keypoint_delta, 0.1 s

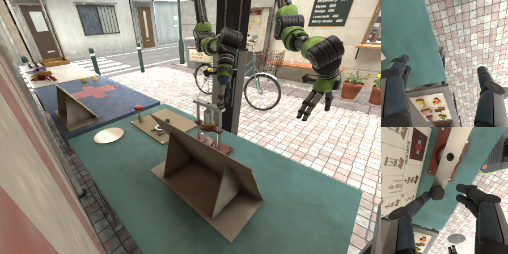R 122 297 682, 0 100 0, 31 0 95, 48, tips 0 -36 146, 12 30 146, -12 30 147. L 475 327 624, 0 100 1, 90 0 43, 126, tips 0 75 145, 12 -74 147, -12 -74 147. Base. Camera 1358, -2 52 85, 100 4 0

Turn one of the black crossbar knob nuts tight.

R475500526501500504497500496t500504499i500500500m500500500 L500499502 B500500500
